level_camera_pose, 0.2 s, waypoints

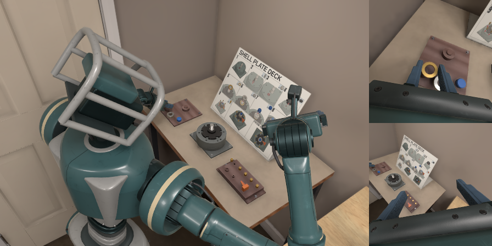R 272 533 581, 33 49 81, 91 -38 -14, 110. L -88 984 1195, 56 63 54, 69 0 -72, 34. Base. Camera 1037, 0 68 73, 100 1 0
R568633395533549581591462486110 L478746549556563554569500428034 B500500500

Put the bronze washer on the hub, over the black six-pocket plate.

L485741542560563549564500423000
